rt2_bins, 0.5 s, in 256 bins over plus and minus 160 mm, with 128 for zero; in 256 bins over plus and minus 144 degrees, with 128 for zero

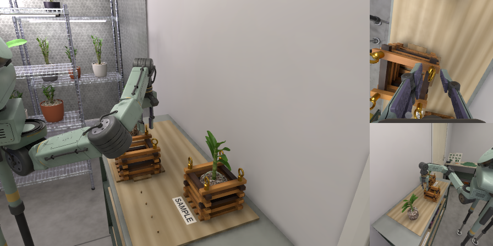R 649 58 988, 0 0 -100, 96 27 0, 36. Base. Camera 396 -921 1454, 37 84 -41, 92 -39 2

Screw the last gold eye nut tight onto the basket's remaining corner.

0 129 128 128 128 128 185 179 128 128 128
